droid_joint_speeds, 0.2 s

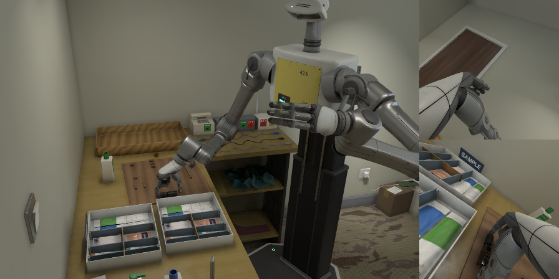R joints 4 25 -28 106 -6 -80 62, 538 -296 31, -4 2 -100, 88 -47 -4, 55, tips 11 2 134, 16 100 135, 7 47 80, -11 44 71. L joints 7 67 0 128 9 -18 135, 592 327 609, 54 -84 -2, -79 -50 -35, 104, tips 9 10 133, 25 -112 135, 7 -113 135, -11 -113 131. Torso joints 860. Base. Camera 1276 918 930, -56 -71 -41, -79 62 1

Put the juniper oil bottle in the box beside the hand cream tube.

[0.00, 0.00, 0.00, 0.00, 0.00, 0.00, 0.00, 0.54, 0.005, 0.015, 0.000, 0.005, -0.015, 0.000, 0.000, 0.000, 0.000, 0.000, 0.000, 0.000, 0.00, 0.00, 0.00, 0.00, 0.00, 0.00, 0.00, 0.00, 0.000, 0.000, 0.000, 0.000, 0.000, 0.000, 0.000, 0.000, 0.000, 0.000, 0.000, 0.000, 0.000, 0.000, 0.000, 0.00]
